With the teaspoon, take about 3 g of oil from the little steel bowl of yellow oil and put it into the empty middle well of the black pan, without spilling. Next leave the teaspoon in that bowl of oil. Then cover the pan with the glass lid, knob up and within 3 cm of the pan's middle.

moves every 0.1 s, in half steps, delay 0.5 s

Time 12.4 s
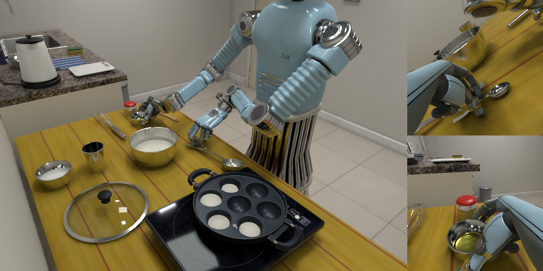C531 R421659557439577481471500596106t516528627i526650628m506650627r491563572l479561563e507611584 L491663512495600507580500560020t517430627i526393627m507393627r490437571l479439563e547610459

L499500499e508506500
Li500505500m499505500e511508500
Li500505500m499505500
Li500505500m500505500
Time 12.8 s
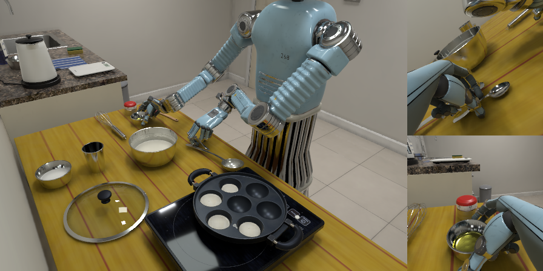C531 R421659557439577481471500596106t516528627i526650628m506650627r491563572l479561563e507611585 L491663512495600507580500560020t517430627i526393627m507393627r490437571l479439563e547610459

Lt499495500i500505500m500505500
Lt499495500i500505500m500505500
Li500504500m500505500
Lt500505501i499500500m500500499r500500499l501500499
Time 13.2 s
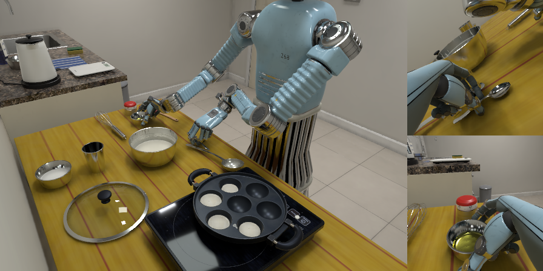C531 R421659557439577481471500596106t516528627i526650628m506650627r491563572l479561563e507611584 L491663511495600507580500559009t517424627i526399628m507399627r490437571l479439563e548611459

Lm500500499r500500498l501500497
Lt501504500r500500497
Lt501496498i500504499m500504500l501500497
Lr500500498
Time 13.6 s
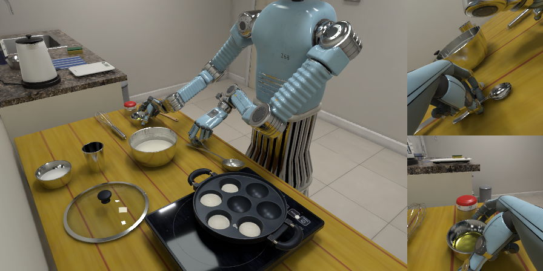C531 R421659557439577481471500596106t516528627i526650628m506650627r491563572l479561563e507611584 L491663511495600507580500560003t516423627i526404628m507403628r490437571l479439563e548611459

Ll501500498
Li500504500m500503500
hold
hold
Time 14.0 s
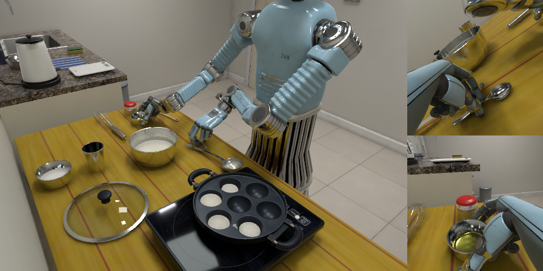C531 R421659557439577481471500596106t516528627i526650628m506650627r491563572l479561563e507611584 L491663511495600507580500560004t516426627i525406627m507405627r491437568l479439560e548611459

hold
hold
hold
hold
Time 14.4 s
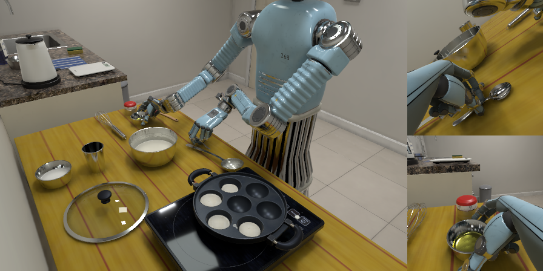C531 R421659557439577481471500596106t516528627i526650628m506650627r491563572l479561563e507611584 L491663511495600507580500560002t516426626i526408628m507406627r491438567l479439559e548611459

hold
hold
L500498500e508506500
Le511508500
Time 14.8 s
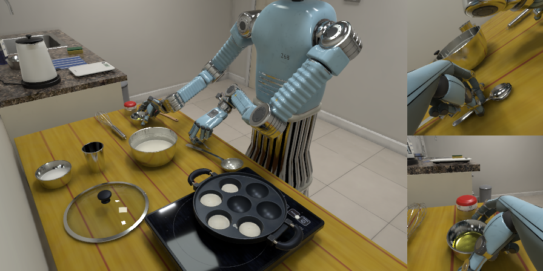C531 R421659557439577481471500596106t516528627i526650628m506650627r491563572l479561563e507611584 L491663511495600507580500560002t516426626i526408628m507407627r491438567l479439559e548611459

hold
hold
hold
hold
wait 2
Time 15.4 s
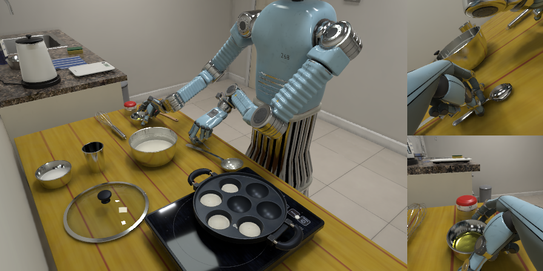C531 R421659557439577481471500596106t516528627i526650628m506650627r491563572l479561563e507611584 L491663511495600508580500559002t516426626i526408628m507407627r491438567l479439559e549612460

hold
Lt500501500i500498501m500498501
Lt499500500
Lt500499500
Lt500499500i500498501m500498501
Lm500498500
Li500498500
hold
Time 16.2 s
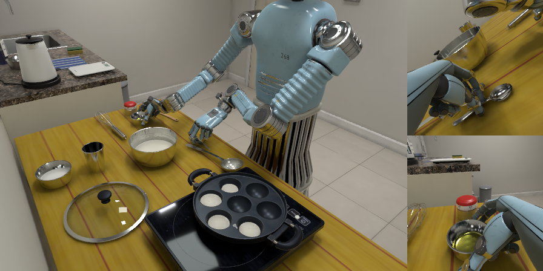C531 R421659557439577481471500596106t516528627i526650628m506650627r491563572l479561563e507611584 L491663511495600508580500560005t516427627i526406629m507405628r491438567l479439559e549612459

Lm500498500
Li500498500
hold
Lm500498500
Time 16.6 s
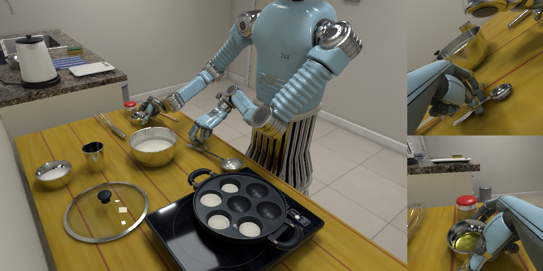C531 R421659557439577481471500596106t516528627i526650628m506650627r491563572l479561563e507611584 L491663511495600508580500560006t516426627i526404629m507403628r491438567l479439559e549612459

Li500498500
Li500499499m500499499
Lm500500499
Li500499499m500501499
Li500500499
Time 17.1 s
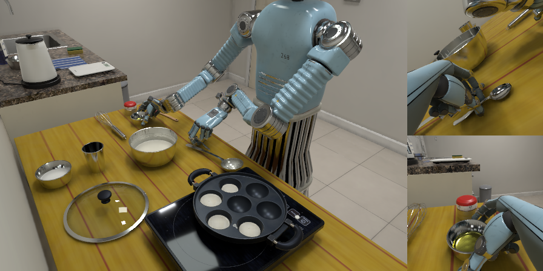C531 R421659557439577481471500596106t516528627i526650628m506650627r491563572l479561563e507611584 L491663511495600508580500560008t516426626i526402629m507401628r491438567l479439559e549612459

hold
hold
hold
hold
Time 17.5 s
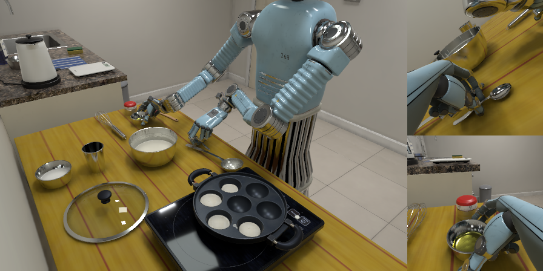C531 R421659557439577481471500596106t516528627i526650628m506650627r491563572l479561563e507611584 L491663511495600508580500560008t516426626i526401628m507401627r491438567l479439559e549612459

hold
hold
L504500502
L506498503e511510503
Le511510503
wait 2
Lt500499500i499501500m500501500
hold
